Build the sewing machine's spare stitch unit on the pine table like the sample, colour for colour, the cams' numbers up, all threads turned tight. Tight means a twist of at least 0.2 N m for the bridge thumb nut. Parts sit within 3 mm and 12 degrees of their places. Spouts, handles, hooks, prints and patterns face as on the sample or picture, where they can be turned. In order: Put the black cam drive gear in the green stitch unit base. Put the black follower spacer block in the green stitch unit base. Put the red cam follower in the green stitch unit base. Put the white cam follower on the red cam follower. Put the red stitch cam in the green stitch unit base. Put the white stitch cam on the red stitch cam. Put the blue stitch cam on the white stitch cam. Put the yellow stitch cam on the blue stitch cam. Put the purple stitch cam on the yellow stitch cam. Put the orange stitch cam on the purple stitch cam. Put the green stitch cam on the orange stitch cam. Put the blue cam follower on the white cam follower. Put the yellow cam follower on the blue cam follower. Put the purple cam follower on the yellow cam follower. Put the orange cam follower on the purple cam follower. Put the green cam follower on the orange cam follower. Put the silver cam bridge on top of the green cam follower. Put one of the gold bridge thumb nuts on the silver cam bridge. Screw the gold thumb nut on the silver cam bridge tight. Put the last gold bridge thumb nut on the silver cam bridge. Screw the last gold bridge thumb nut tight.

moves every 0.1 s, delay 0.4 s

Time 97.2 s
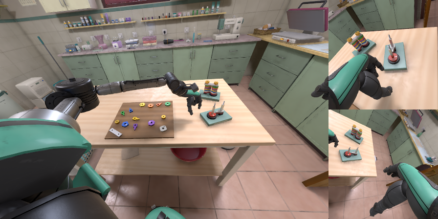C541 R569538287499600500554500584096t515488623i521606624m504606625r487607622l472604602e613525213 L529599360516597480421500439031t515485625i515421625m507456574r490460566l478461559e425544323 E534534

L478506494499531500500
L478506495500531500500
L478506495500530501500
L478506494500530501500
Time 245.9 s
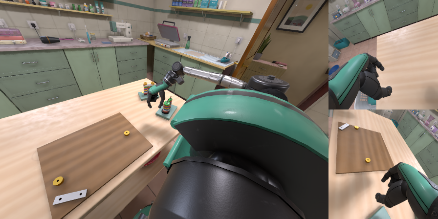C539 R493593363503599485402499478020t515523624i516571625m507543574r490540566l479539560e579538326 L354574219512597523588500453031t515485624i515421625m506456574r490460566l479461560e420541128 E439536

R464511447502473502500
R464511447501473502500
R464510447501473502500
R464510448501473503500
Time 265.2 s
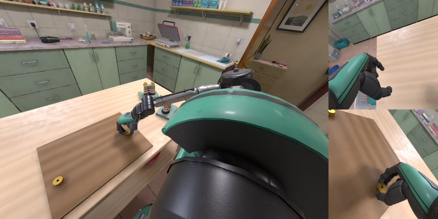C539 R462618338500600500402500519022t515527625i524564625m506564625r490540566l479539559e565538337 L354574219512597523588500453031t515485624i515421625m506456574r490460566l479461560e420541128 E439536

Rr500500497l500500498
Rt501514496r500500497l500500498
Rt501515496i499492498r500500497l500501498
R501494501i499491498m499493498l500501498
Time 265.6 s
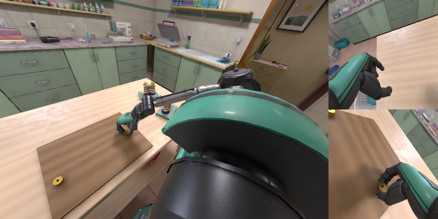C539 R462618338500600500402500519019t515530624i524564625m506565625r490540563l479540556e565538337 L354574219512597523588500453031t515485624i515421625m506456574r490460566l479461560e420541128 E439536

R504482504500498500500r500501498l500501498
R510473509500493500500
R520474518500486500500
R528479527500481500500t501516495m500493497r499501499l500501499e520496484
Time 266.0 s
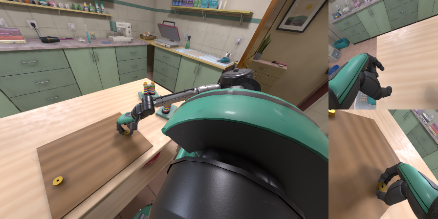C539 R462618338500600500402500519019t515530624i524564625m507564625r490540559l479540553e565538337 L354574219512597523588500453031t515485624i515421625m506456574r490460566l479461560e420541128 E439536

R532480533500478500500e516501486
R535479535500475500500
R538477537499472500500r500501499
R540475539499470500500
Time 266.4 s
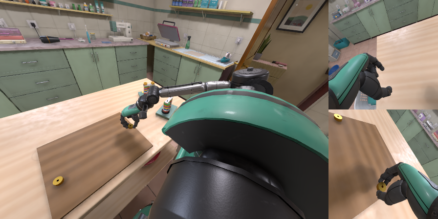C539 R468609344500600500400500505019t515530624i524563625m506564625r491541558l478541552e571535333 L354574219512597523588500453031t515485624i515421625m506456574r490460566l479461560e420541128 E439536

R542474541500470500500
R543474542500469499500
R543477542500469499500
R542481541500470499500
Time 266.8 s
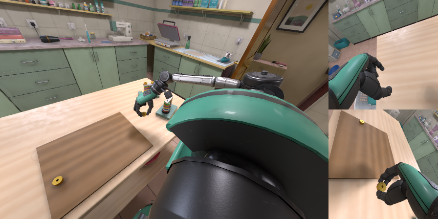C539 R483599359500600500405500468019t515530624i524563625m506564625r490542556l478542551e577535328 L355574219512597523588500453031t515485624i515421625m506456574r490460566l479461560e420541128 E439536

R538489537500474498500
R530500529500479498500
R520507519500486498500
R509506509500493498500
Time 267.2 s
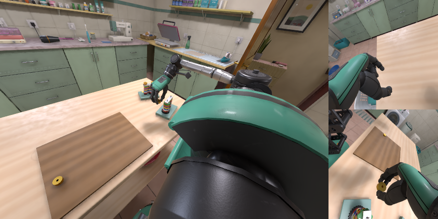C539 R501588377498600500428499430019t515530624i524563625m506564625r490542556l478542551e571536333 L354574219512597523588500453031t515485624i515421625m506456574r490460566l479461560e420541128 E439536

hold
R501500499
hold
R501501500
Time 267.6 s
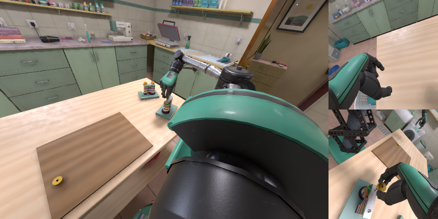C539 R512588388499600499449499414019t515530624i524563625m506564625r490542556l478542551e562537339 L355574218512597523588500453031t515485624i515421625m506456574r490460566l479461560e420541128 E439536

R500504500
R500505500
R500505500
R500505500
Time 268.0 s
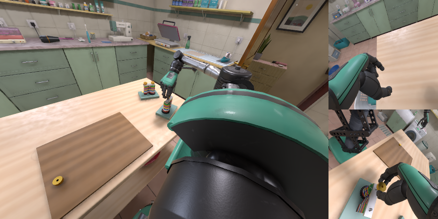C539 R512588388500600499450499414019t515530624i524563625m506564625r490542556l478542551e561537340 L355574219512597523588500453031t515485624i515421625m506456574r490460566l479461560e420541128 E439536

R500505500
R500505500
R500505500
R500503500
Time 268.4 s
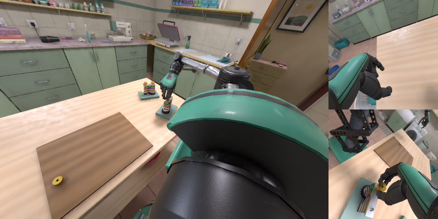C539 R512591388500600499450499414019t515530624i524563625m506564625r490542556l478542551e560537340 L355574219512597523588500453031t515485624i515421625m506456574r490460566l479461560e420541128 E439536

hold
hold
R500500500500522500500t501517495i498490497m500492497r500501499
R499499500500545500500t502518495e536499479
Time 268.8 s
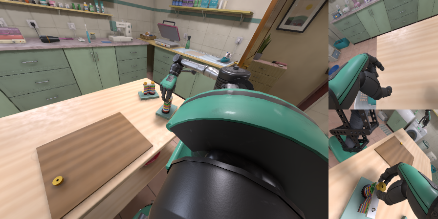C539 R512593388500600499450499414019t515530624i524563625m506564625r490542556l478542551e560537340 L355574219512597523588500453031t515485624i515421625m506456574r490460566l479461560e420541128 E439536

R500499500501554500500t501518494
R500500500501555501500
R500500500500555501500
R500499500500554500500
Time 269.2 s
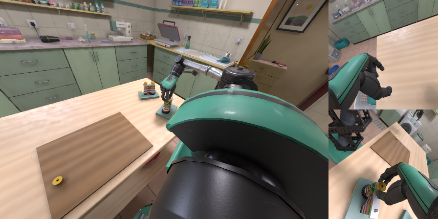C539 R512593388501600499432500426019t515530624i524563625m506564625r490542556l478542551e563537338 L355574219512597523588500453031t515485624i515421625m506456574r490460566l479461560e420541128 E439536

R500499500500550500500
R500500500501545501500
R500499500501540501500e508475483
R500499500500535501500
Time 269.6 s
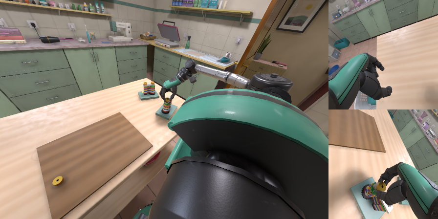C539 R512593388501600499400501498019t515530624i524563625m506564625r490543556l478542551e580535325 L354574219512597523588500453031t515485624i515421625m506456574r490460566l479461560e420541128 E439536

R500500501500530500500
R499500501500526500500t502514496i499492498m500494498
R500500500500516500500t500505499i500497499m500498499
R500500500500505500500t500499500i500501500m500501500
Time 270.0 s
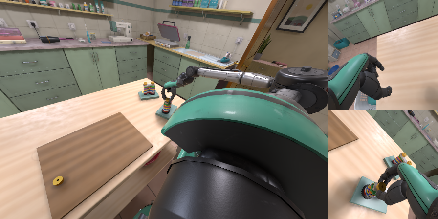C539 R512593388500600500418500558019t515530624i524563625m506564625r490543556l478542551e587526315 L354574219512597523588500453031t515485624i515421625m506456574r490460566l479461560e420541128 E439536

R501500501499490500500t500499500i500502500m500501500e503509500
R501500501499478500500t500499500i499502500m500502500
R501500500500471500500t500498500i500502500m500502500
R500500500500467500500t500497500i500504500m500504500
